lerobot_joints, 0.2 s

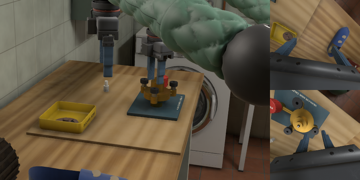R joints -46 118 54 128 107 -81 36, 590 -305 131, 0 0 -100, -39 92 0, 40. L joints 107 21 -87 92 -74 98 -108, 765 -57 247, 0 0 -100, 0 100 0, 110. Torso joints 563. Camera 854 987 553, -15 -93 -33, -99 14 4
{"right_j1.pos": -46.5, "right_j2.pos": 118.2, "right_j3.pos": 53.7, "right_j4.pos": 128.0, "right_j5.pos": 106.6, "right_j6.pos": -81.2, "right_j7.pos": 35.7, "right_grip.pos": 37, "left_j1.pos": 106.7, "left_j2.pos": 21.2, "left_j3.pos": -87.4, "left_j4.pos": 91.6, "left_j5.pos": -74.5, "left_j6.pos": 97.9, "left_j7.pos": -108.2, "left_grip.pos": 100, "t1.pos": 563.4}

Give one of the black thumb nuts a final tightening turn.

{"right_j1.pos": -47.7, "right_j2.pos": 118.3, "right_j3.pos": 52.2, "right_j4.pos": 128.6, "right_j5.pos": 104.6, "right_j6.pos": -79.3, "right_j7.pos": 36.7, "right_grip.pos": 37, "left_j1.pos": 106.7, "left_j2.pos": 21.2, "left_j3.pos": -87.4, "left_j4.pos": 91.6, "left_j5.pos": -74.5, "left_j6.pos": 97.9, "left_j7.pos": -108.2, "left_grip.pos": 100, "t1.pos": 563.4}
